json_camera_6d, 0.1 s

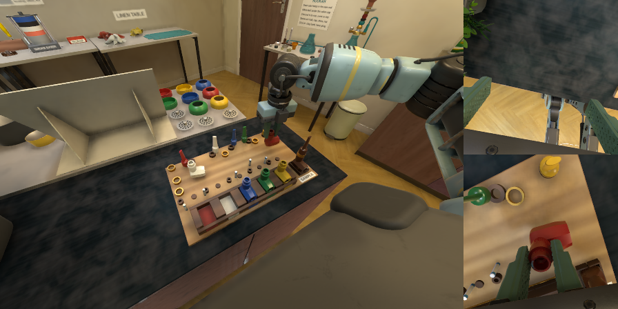R 139 -75 554, 0 67 75, 96 -22 19, 25. L -375 106 175, 0 67 74, 88 -36 32, 110. Base. Head -29 48. Camera 462, 0 -67 -74
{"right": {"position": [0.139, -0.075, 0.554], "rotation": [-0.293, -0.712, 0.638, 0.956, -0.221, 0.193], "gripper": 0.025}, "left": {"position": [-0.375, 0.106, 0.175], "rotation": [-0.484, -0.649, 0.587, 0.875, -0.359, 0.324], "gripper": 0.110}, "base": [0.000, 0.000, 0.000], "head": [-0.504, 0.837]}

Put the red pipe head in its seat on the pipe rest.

{"right": {"position": [0.109, -0.067, 0.511], "rotation": [-0.102, -0.742, 0.663, 0.995, -0.075, 0.068], "gripper": 0.000}, "left": {"position": [-0.375, 0.105, 0.174], "rotation": [-0.484, -0.650, 0.587, 0.875, -0.360, 0.323], "gripper": 0.110}, "base": [0.000, 0.000, 0.000], "head": [-0.503, 0.837]}
